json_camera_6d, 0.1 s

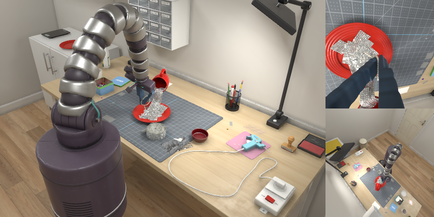R -110 -38 1623, -1 61 79, -85 -42 32, 1. Camera 1665, -1 -84 -54
{"arm": {"position": [-0.110, -0.038, 1.623], "rotation": [-0.528, 0.669, -0.523, -0.849, -0.421, 0.319], "gripper": 0.001}}

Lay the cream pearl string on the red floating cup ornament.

{"arm": {"position": [-0.098, -0.019, 1.631], "rotation": [-0.501, 0.680, -0.535, -0.865, -0.396, 0.307], "gripper": 0.000}}
